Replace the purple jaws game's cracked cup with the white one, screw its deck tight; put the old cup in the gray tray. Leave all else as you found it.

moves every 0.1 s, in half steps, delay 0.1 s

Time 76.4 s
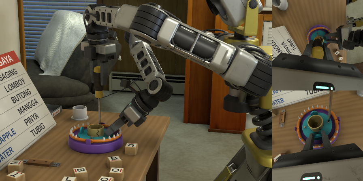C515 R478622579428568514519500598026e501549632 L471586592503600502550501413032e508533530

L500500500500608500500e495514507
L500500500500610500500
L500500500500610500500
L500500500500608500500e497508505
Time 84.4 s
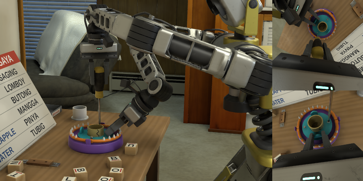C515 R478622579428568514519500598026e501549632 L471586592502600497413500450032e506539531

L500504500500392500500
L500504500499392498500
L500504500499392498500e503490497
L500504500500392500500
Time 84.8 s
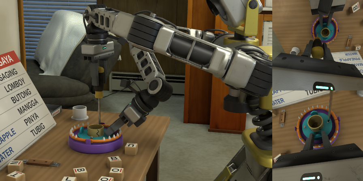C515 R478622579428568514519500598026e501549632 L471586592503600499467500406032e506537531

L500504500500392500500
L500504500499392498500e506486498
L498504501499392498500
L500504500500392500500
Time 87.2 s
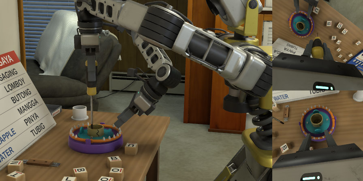C515 R487610578437577512500485599045e504538635 L469572544502600500482500402032e515531491

R463492505536436452540 L493492423499568498500e517512458
R461496506530434455540 L495494444499550498500
R462500508524430457522 L497496468499530498500
R462504508518428456500 L498498488
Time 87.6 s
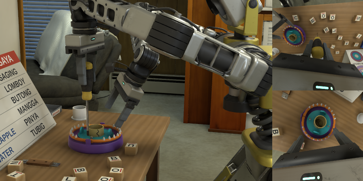C515 R480609579459591508453472584108e505538644 L468571531503600499446500416032e518533484

R462506508516426456500
R462510508511422457500
R467514507505428462500
R474512506500442472500 L500500500
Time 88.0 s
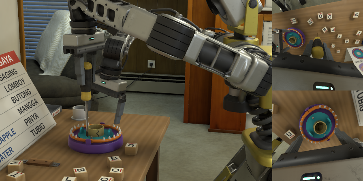C515 R471610580489599502410489542108e503546646 L467571530503600498445500417032e518533484

R484506503499462483500
R493504501499482493500
hold
hold
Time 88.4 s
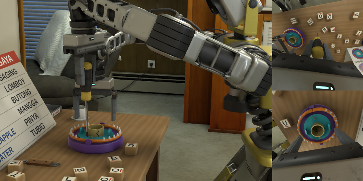C515 R468612581500600500402500519108e502549644 L467571530503600498445500417032e518533484

hold
R501514502
R501530502
R500540500
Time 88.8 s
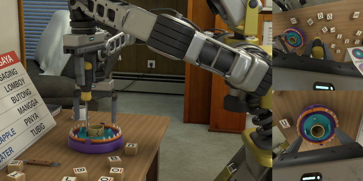C515 R468615581500600500402500519108e502550644 L467571530503600498445500417032e518533484

R500538500
R501532502
R500524500
R500514500
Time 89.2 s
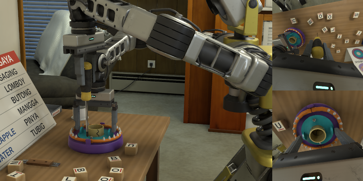C515 R468622581500600500402500519108e501554644 L467571530503600498445500417032e518533484

R500506500
hold
R500500500500502500460
R500500500500502500460
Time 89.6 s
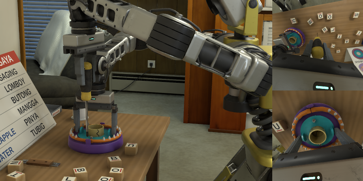C515 R468623581500600500402500520097e501554644 L467571530503600498445500417032e518533484

R500498500501500502460
R500498500501500502490
R500500500500500500490
R500500500500500500490
hold
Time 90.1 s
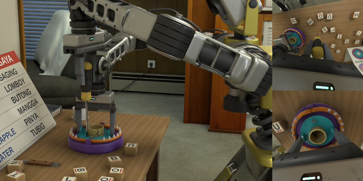C515 R468623581500600500402499520097e501554644 L467571530503600498445500417032e518533484

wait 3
R500492500
R500484500e502486499
R500482500e503482500
R500484500
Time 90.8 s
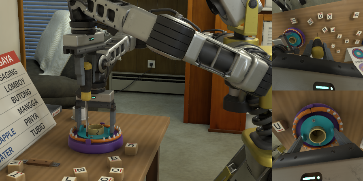C515 R468620581499600500402499520097e501552644 L467571530503600498445500417032e518534484

R500488500
hold
hold
hold
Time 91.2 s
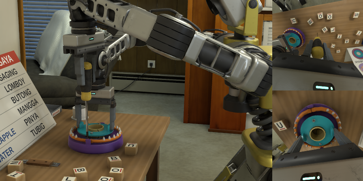C515 R468619581499600500402499520097e502551644 L467571530503600498445500417032e518534484

R500478500
R504456502
R521452519
R540462542
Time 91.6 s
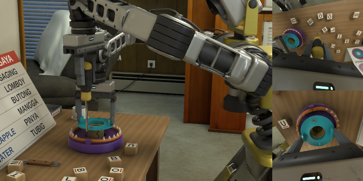C515 R470612583499600501402499520097e503547647 L467571530503600498445500417032e518534484

R556478558
R566494567
R573502572
R574504574
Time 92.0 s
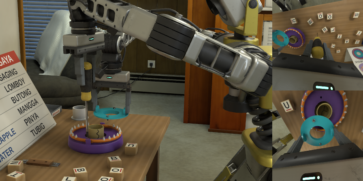C515 R486609599499600500402499520097e509544664 L467571530503600498445500417032e518534484

R571506573
R567514569
R549544550
R529572528e509532521
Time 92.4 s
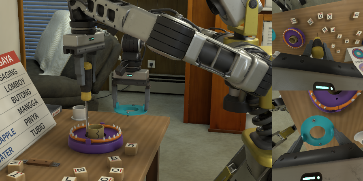C515 R498614611499600500402499520097e518547679 L468571530503600498445500417032e518534484

R512574511e498526507
R503558503
R500540500
R500526500
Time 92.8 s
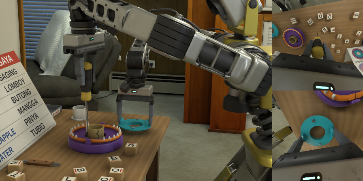C515 R500627612500600501402500520097e517552679 L467571530503600498445500417032e518534484

R500512500
R500504500
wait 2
R500500500500498500513
hold
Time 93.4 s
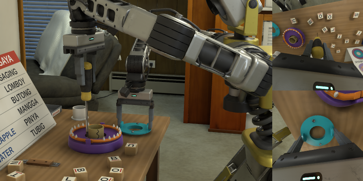C515 R499629612500600500402500519101e517553679 L467571530503600498445500417032e518534484

hold
hold
R500488500
R500464500
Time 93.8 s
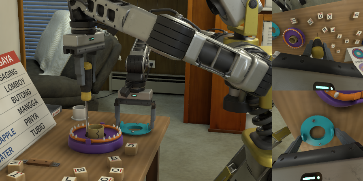C515 R499628612500600500402500519110e517553679 L467571530503600498445500417032e518534484

R496436495498502501500
R488416489495506504500
R478428477491512508500
R462462461486520511500
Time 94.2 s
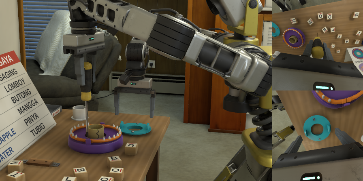C515 R498614610497600498403498522110e519547680 L467571530503600498445500417032e518534484

R452488451483526514462e487494485
R449498448479528515500e486496480
R451502450477526513500e486506483
R451504450477526513500
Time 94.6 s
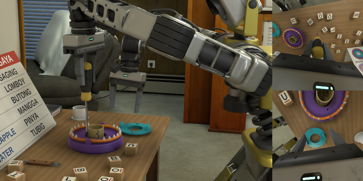C515 R487611600485598486409492541072e516546676 L467571530503600498445500417032e518534484

R451504450477526513500
R451500450476524512500
R451500450475524510500
R450500453475524510500
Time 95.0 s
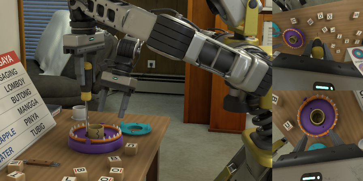C515 R475611588471591471421494561072e512550671 L467571530503600498445500417032e518534484

R457502458478520508500
R468502467482516507500
R481500480488510505500
hold
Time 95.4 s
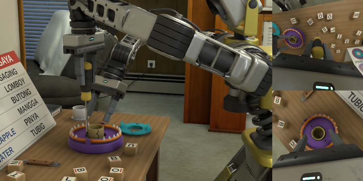C515 R468612580463586464430500571072e509553668 L467571530503600498445500417032e518534484

hold
R500500500
hold
R500508500
R500524500
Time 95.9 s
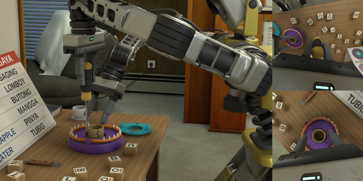C515 R468612580463585463430500571072e509554668 L467571530503600498445500417032e518534484

R500534500
R500538500
R500536500e497510497
R500530500
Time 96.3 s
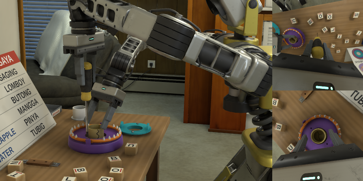C515 R467619580463585463430500571072e509557667 L467571530503600498445500417032e518534484

R500518500
hold
hold
R500500500500498500460
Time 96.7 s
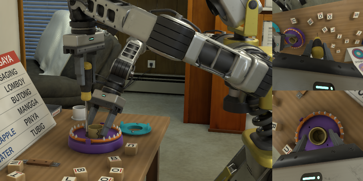C515 R467623580463585463430500571072e509558667 L467571530503600498445500417032e518534484

R500500500500498500460
R500500500500500500460
R500500500500500500490
R500500500500500500490
